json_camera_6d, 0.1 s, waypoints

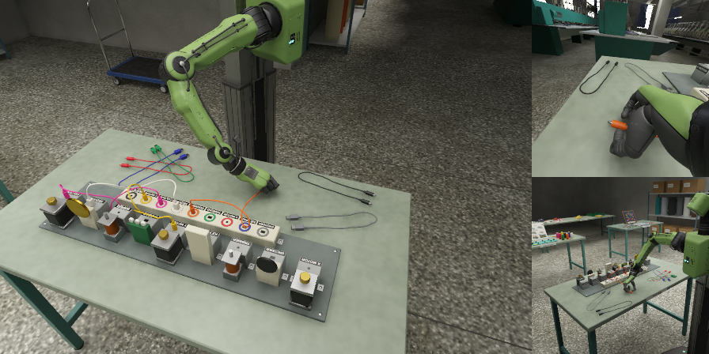R 5 31 1168, 30 42 86, 83 33 -45, 14, tips 17 27 106, 17 67 108, 6 44 74, -10 41 65. Base. Camera 796, -1 -75 -66
{"arm": {"position": [0.005, 0.031, 1.168], "rotation": [0.471, -0.844, 0.257, 0.831, 0.327, -0.450], "gripper": 0.014, "thumb": [0.017, 0.027, 0.106], "index": [0.017, 0.067, 0.108], "middle": [0.006, 0.044, 0.074], "ring": [-0.010, 0.041, 0.065]}, "base": [0.000, 0.000, 0.000]}

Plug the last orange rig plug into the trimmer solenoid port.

{"arm": {"position": [0.006, 0.039, 1.175], "rotation": [0.492, -0.803, 0.336, 0.832, 0.322, -0.451], "gripper": 0.014, "thumb": [0.017, 0.027, 0.106], "index": [0.017, 0.067, 0.108], "middle": [0.006, 0.044, 0.074], "ring": [-0.010, 0.041, 0.065]}, "base": [0.000, 0.000, 0.000]}
